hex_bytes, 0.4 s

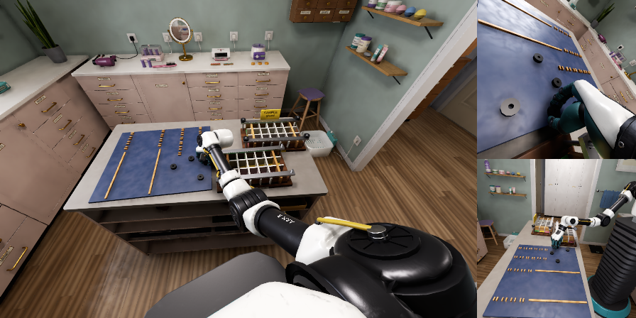R -161 648 559, -2 100 2, -84 -2 54, 22, tips 15 27 124, 24 64 126, 6 65 125, -10 40 60, -21 40 54. Base. Head -26 48. Camera 674, 0 75 67, 100 0 0

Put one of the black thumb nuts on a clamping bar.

80280C736800800800EED8028177F780080080080080080080180B7EA7FC80E7E7800800800800800
